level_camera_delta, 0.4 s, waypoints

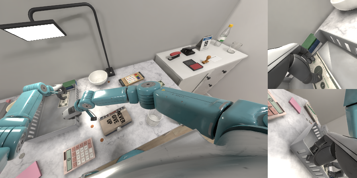R -352 535 210, -27 94 21, -91 -18 -38, 0, tips 15 39 124, 22 52 126, 4 53 124. L -525 569 383, -4 100 -3, 27 -2 -96, 45, tips 15 -16 124, 21 -75 125, 4 -77 125. Base. Head -20 52. Camera 588, 0 79 62, 100 0 0

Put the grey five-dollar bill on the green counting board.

R503500494500500500501t502514494i499489495m500497498 L500503499499500500501t500500500i500496501m500500500 B500500500
